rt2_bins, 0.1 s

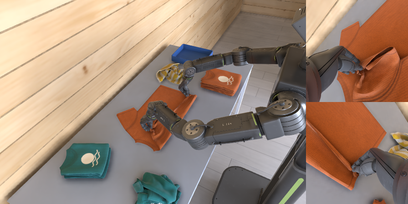R 578 -171 23, -50 -1 -87, 87 1 -50, 0, tips 13 37 105, 18 42 106, 4 43 106, -10 38 103, -23 40 91. L 645 180 25, -21 -1 -98, -98 -1 21, 0, tips 14 -35 106, 18 -47 107, 2 -40 105, -11 -38 103, -23 -40 92. Base. Camera 169 846 981, 41 -61 -68, -85 -52 -5

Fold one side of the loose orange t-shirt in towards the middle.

0 128 128 128 128 128 128 254 128 128 128 128 128 128 128 128 128 128 128 128 128 128 128 128 128 128 128 128 128 255 128 128 128 128 128 128 128 128 128 128 128 128 128 128 128 128 128 128
